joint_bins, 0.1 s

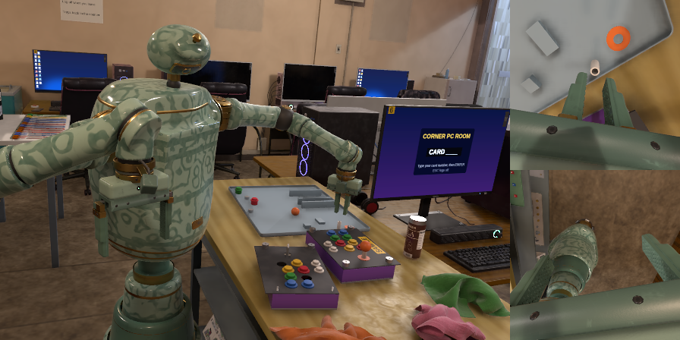R joints -41 77 70 131 158 -147 114, 274 -436 1111, 0 1 -100, -40 -92 -1, 110. L joints 86 68 -96 86 113 -88 -53, 468 462 921, 0 0 -100, 99 -12 0, 21. Torso joints 360. Base. Camera 742 -1028 1463, -37 89 -27, 91 40 7

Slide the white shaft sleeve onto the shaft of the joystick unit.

128 128 128 128 128 128 128 255 124 126 128 125 125 133 125 49 128 128 128 128
